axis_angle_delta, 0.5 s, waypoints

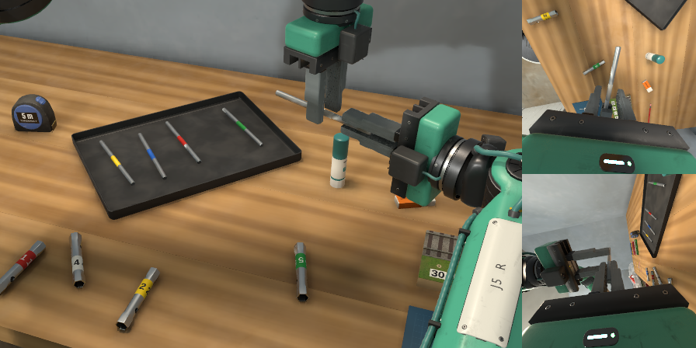R 733 114 232, -26 96 0, 0 0 -100, 7. L 720 155 240, 0 0 -100, 97 26 0, 28. Camera 296 -341 624, 44 67 -60, 83 -55 0

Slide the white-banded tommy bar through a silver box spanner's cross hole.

right position: 0.2 -1.1 0.0; rotation: -0.67 0.66 -0.35 0.1; gripper: 0.0
left position: -2.8 1.2 1.5; rotation: 0.60 0.46 -0.65 0.5
